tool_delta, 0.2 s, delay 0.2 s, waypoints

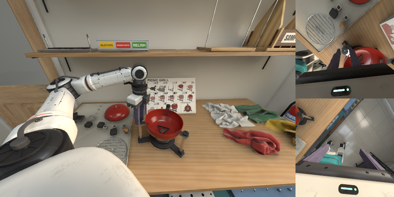R 308 124 -43, 0 100 0, 64 0 -77, 128. L -43 361 398, -4 100 2, 48 0 88, 35. Base. Head 50 30. Camera 1381, 0 50 87, 100 0 0

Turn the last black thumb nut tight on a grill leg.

R499500500 L500501500501497470484 B501500500
